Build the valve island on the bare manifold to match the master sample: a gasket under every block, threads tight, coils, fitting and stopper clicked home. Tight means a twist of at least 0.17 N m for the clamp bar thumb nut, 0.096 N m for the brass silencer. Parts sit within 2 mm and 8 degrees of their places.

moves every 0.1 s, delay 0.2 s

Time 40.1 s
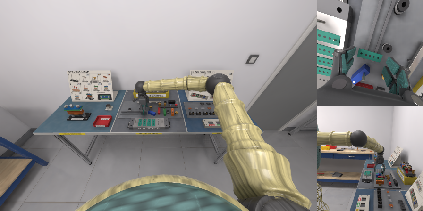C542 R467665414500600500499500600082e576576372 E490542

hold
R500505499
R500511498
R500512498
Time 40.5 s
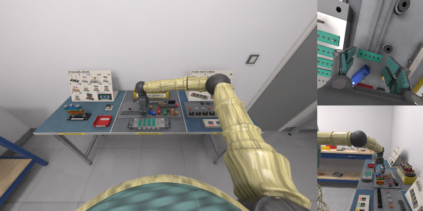C542 R467665414500600500499500600082e576576372 E490542

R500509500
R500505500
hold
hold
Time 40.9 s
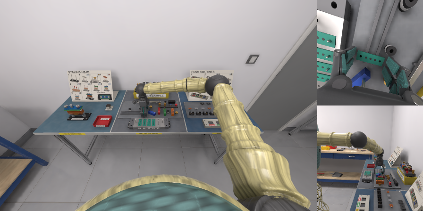C542 R468669414500600500499500600082e576577372 E490542

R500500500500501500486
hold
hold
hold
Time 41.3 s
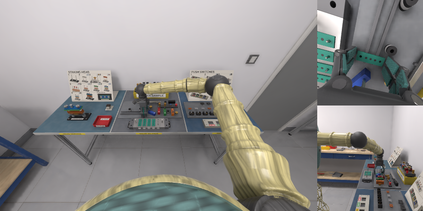C542 R468670414500600500500500600073e576577373 E490542

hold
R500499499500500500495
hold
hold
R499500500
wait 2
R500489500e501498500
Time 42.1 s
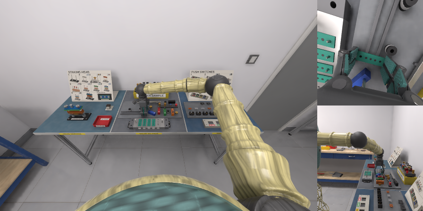C542 R468669414500600500500500600072e576577372 E490542

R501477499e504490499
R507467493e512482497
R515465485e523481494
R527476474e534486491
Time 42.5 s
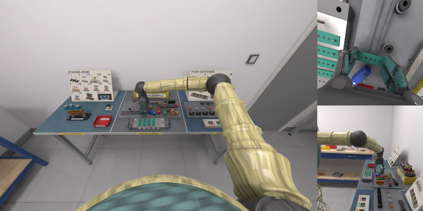C542 R468663413500600500500500600072e576575372 E490542

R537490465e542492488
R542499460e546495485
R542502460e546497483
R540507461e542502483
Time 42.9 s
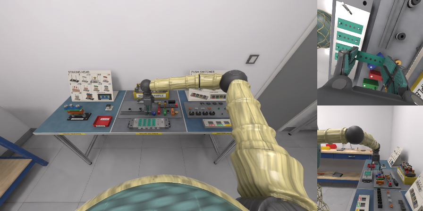C542 R481655401499600501500499600072e590569368 E490542

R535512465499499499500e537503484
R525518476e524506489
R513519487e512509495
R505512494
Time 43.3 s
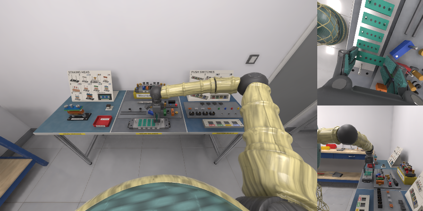C542 R496658386499600501499499600072e609569361 E490542

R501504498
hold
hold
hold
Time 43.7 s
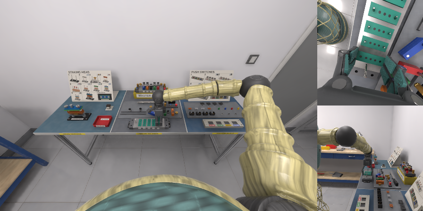C542 R499662384500600500499500600072e612571360 E490542

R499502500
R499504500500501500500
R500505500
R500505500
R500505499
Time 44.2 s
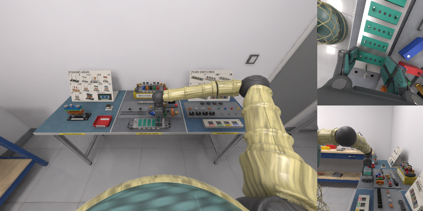C542 R499663384500600500499500600072e612572360 E490542

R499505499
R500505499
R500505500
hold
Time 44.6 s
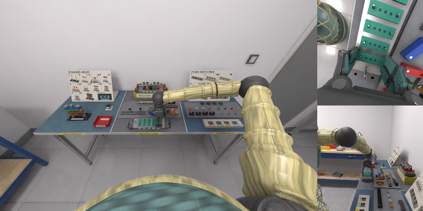C542 R499666384500600500500500600072e611573360 E490542

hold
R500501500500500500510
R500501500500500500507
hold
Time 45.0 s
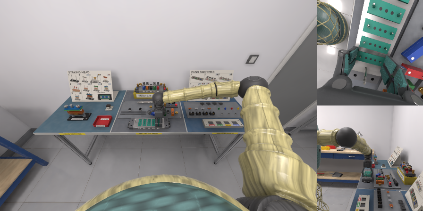C542 R499667384500600500500500600072e611573360 E490542

hold
R499498499
R499488499e504496498
R500475501500501500500e505490497
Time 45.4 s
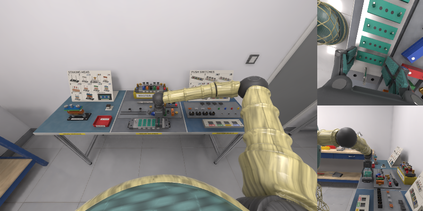C542 R499667384500600500500500600079e611573360 E490542

R504463508500505500500e508485495
R509459518500512500500e508481494
R517473534500523500500e508488494
R523488549500532500500e508496495
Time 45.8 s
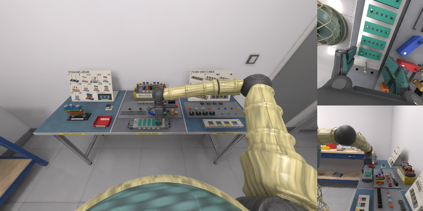C542 R499660384500600500501500600079e613569359 E490542

R527498556500536500500e506502497
R528500557500537500500e502501499
R527500556500538500500e499503501
R527500556501537500500e497503502
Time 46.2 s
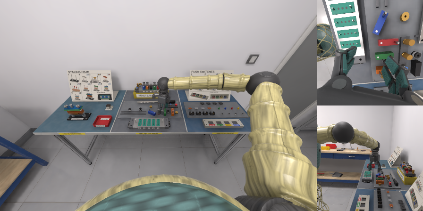C542 R507650401500600500538500593079e616566357 E490542

R527502556501537500500e492503505
R527505555501537500500e490504506
R525511552501535500500e488507507
R522518546501530500500e486510508
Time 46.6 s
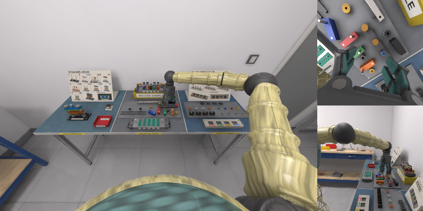C542 R521650428500600499585501553079e615568358 E490542

R515523531501521499500e489513506
R508523517502511499500
R502514506
R500505501501501500500
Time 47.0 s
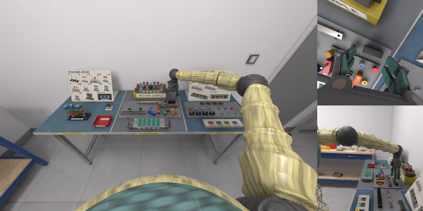C542 R530657447500600499599501511079e609572361 E490542

hold
R499500499
R499501499
R499505500
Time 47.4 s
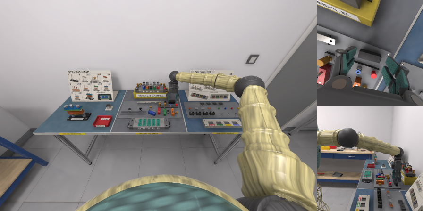C542 R531661449500600500600500508079e608573362 E490542

R499510501
R499511501
R499508500
R499504499
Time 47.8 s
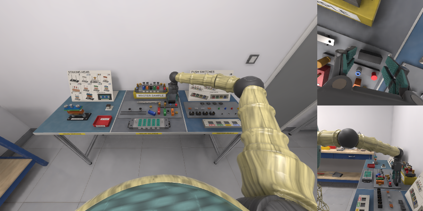C542 R530663449500600500600500508079e608574362 E490542

hold
hold
R500500500500500500484
hold
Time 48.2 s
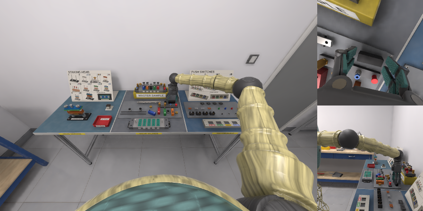C542 R530665449500600500600500508079e607575362 E490542

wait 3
R499499499500500500494
hold
R500499500
hold
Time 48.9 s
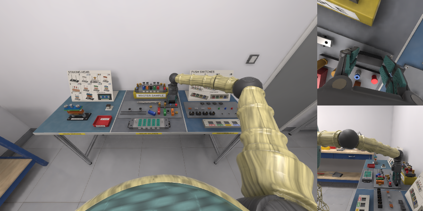C542 R530665449500600500600500508068e607575362 E490542

hold
hold
R499499499
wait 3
R499488500e502498499
R498476498500499500500e504493498
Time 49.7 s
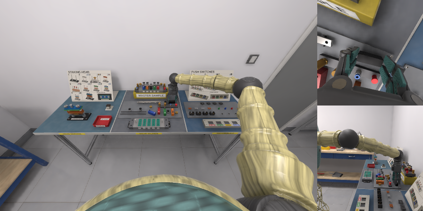C542 R530665449500600500600500508068e607575362 E490542

R491466488500493499500e504483497
R482465476500485499500e505481496
R472470466500478500500e504485497
R467480459499473500500e504490497
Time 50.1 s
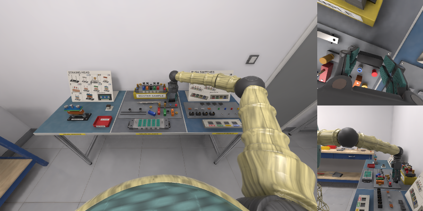C542 R529658447500600500599500512068e609572361 E490542

R464490455499470500500e499493500
R463494453499469500500e497494501
R462497452500469500500e495496502
R462499452500469500500e491497504
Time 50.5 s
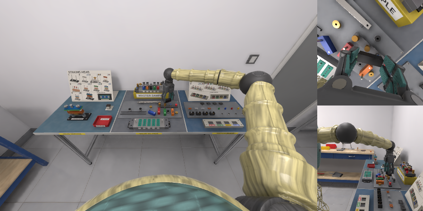C542 R516648431500600501588500548068e611566360 E490542

R463501452499469499500e489498505
R463501453499469499500e485500507
R463502453499469500500e485501507
R463503454499470500500e483502508
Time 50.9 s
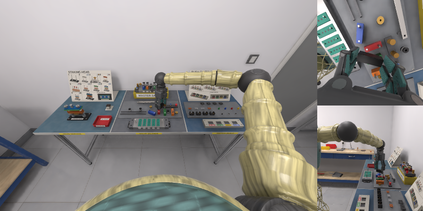C542 R503647413500600501562499578068e608564361 E490542

R465509457499472500500
R470515462499475500500
R479519474500483500500
R489518486500491500500e493510504
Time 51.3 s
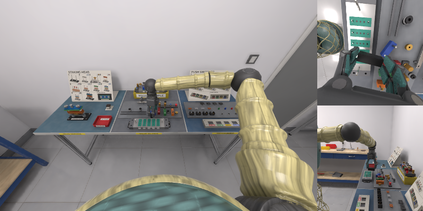C542 R485649391500600500516500599068e600565365 E490542

R497511494
hold
hold
hold
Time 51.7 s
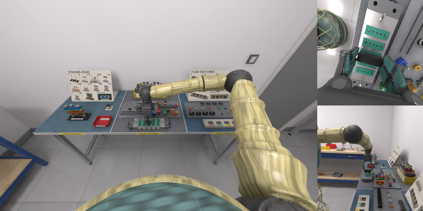C542 R480656383500600500499500600068e595568367 E490542

R499500500
R499502501
R499503501
R499504500
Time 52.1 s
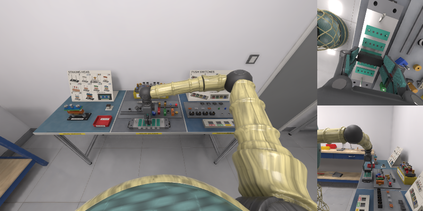C542 R480656383500600500499500600068e595568367 E490542

R500504500
R500504500
R500503500
R500503500
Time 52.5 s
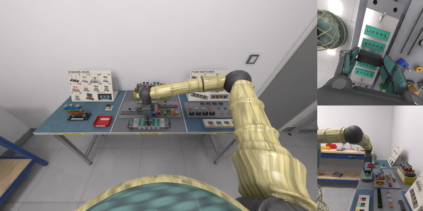C542 R480658383500600500499500600068e594569367 E490542

R500503500
hold
R499501499
hold
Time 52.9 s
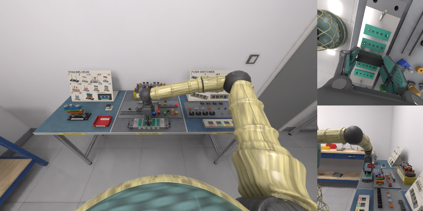C542 R480659384500600500499500600068e594570367 E490542

R500500500
R500500500500500500510
R500500500500500500508
hold
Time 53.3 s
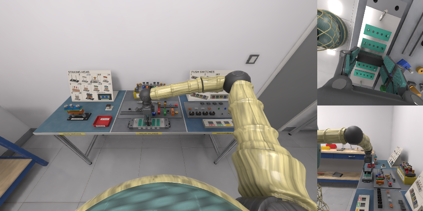C542 R480660384500600500499500600068e594570367 E490542

hold
R500498500500501500500
R502492501500504500500e503499499
R505485503500509500500e508496497
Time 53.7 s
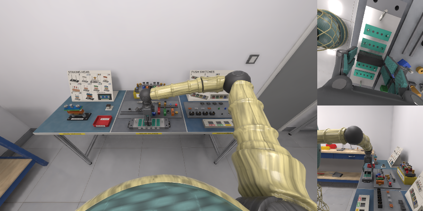C542 R480660384500600500499500600076e594570367 E490542

R512487507500521501500e512496495
R519493511500534501503e517497493
R523498514500542500500e518498493
R524500515500544500500e520500492
